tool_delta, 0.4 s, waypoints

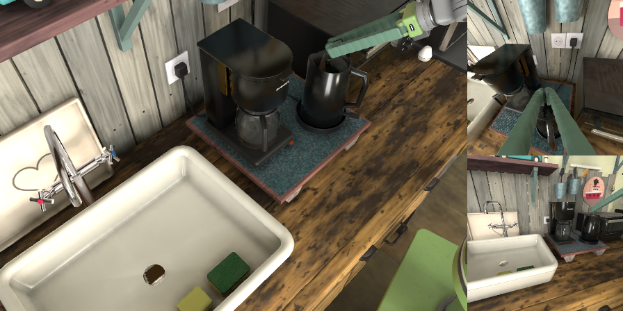R 251 702 888, -72 62 31, 40 0 92, 0. Camera 966, -2 79 61, 100 2 0

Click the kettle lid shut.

R494499432500500500544
